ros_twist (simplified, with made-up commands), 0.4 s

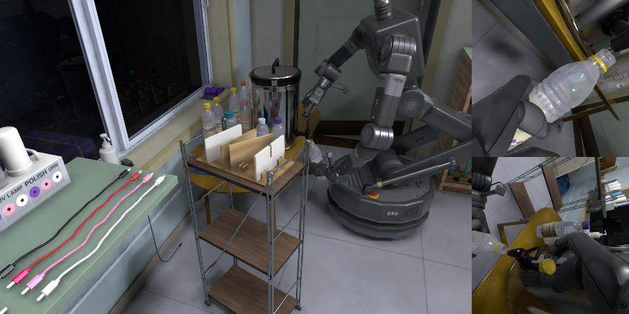R 403 13 609, 47 -16 -87, 31 95 0, 23, tips 16 28 124, 24 66 125, 6 67 125, -10 43 56, -22 42 51. L 337 21 354, -15 -99 -8, -94 12 32, 28, tips 17 -18 124, 24 -72 128, 4 -52 117, -13 -56 119, -28 -88 110. Base. Camera 534 1560 1278, 13 -85 -51, -99 -12 -6

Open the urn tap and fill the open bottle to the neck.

right_twist: {linear: {x: 0.021, y: -0.009, z: -0.039}, angular: {x: -0.01, y: -0.01, z: 0.01}}
right_gripper: {position: 0.009}
right_thumb: {thumb_x: 0.000, thumb_y: 0.000, thumb_z: 0.000}
right_index: {index_x: 0.000, index_y: 0.000, index_z: 0.000}
right_middle: {middle_x: 0.000, middle_y: 0.000, middle_z: 0.000}
right_ring: {ring_x: 0.000, ring_y: 0.000, ring_z: 0.000}
right_little: {little_x: 0.000, little_y: 0.000, little_z: 0.000}
left_twist: {linear: {x: 0.028, y: -0.010, z: 0.001}, angular: {x: 0.00, y: 0.00, z: 0.00}}
left_gripper: {position: 0.014}
left_thumb: {thumb_x: 0.000, thumb_y: 0.000, thumb_z: 0.000}
left_index: {index_x: 0.000, index_y: 0.000, index_z: 0.000}
left_middle: {middle_x: 0.000, middle_y: 0.000, middle_z: 0.000}
left_ring: {ring_x: 0.000, ring_y: 0.000, ring_z: 0.000}
left_little: {little_x: 0.000, little_y: 0.000, little_z: 0.000}
cmd_vel: {linear: {x: 0.000, y: 0.000}, angular: {z: 0.000}}
